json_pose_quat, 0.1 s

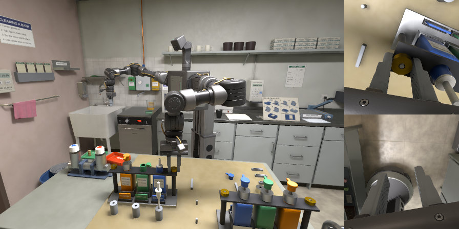R 578 -469 253, 0 1 -100, -25 -97 -1, 38. L 385 577 155, 0 0 -100, 95 -31 0, 27. Base. Camera 623 1160 553, -36 -90 -25, -93 37 0
{"right": {"position": [0.578, -0.469, 0.253], "rotation": [0.003, -0.992, 0.127, 0.001], "gripper": 0.038}, "left": {"position": [0.385, 0.577, 0.155], "rotation": [0.001, 0.810, 0.586, 0.000], "gripper": 0.027}, "base": [0.000, 0.000, 0.000]}

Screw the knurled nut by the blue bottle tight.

{"right": {"rotation": [0.003, -0.992, 0.128, 0.000]}, "left": {"rotation": [0.001, 0.820, 0.572, 0.000], "gripper": 0.000}}
